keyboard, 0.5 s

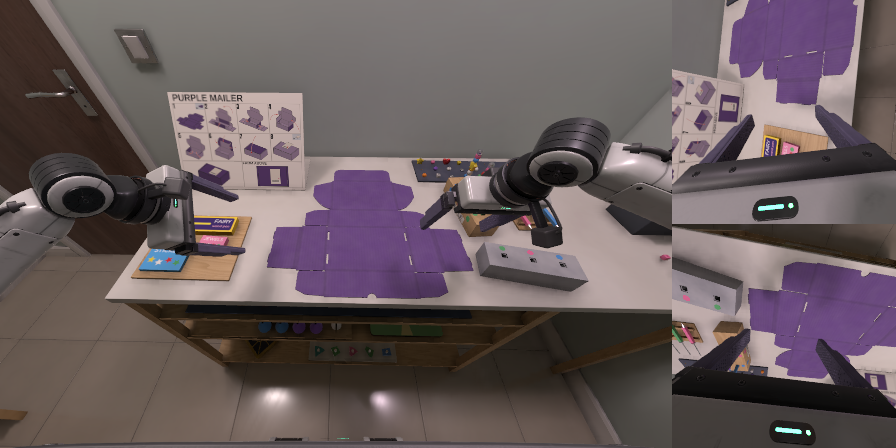R 260 391 351, -3 92 40, -100 -4 1, 123. L -223 391 352, 34 80 49, 22 44 -87, 114. Base. Head 0 48. Camera 1327, 0 74 67, 100 0 0

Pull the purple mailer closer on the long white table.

R> d21 f42 w80 i4 e1 l1 x91 L> d72 f38 w86 k2 q16 l8 x90
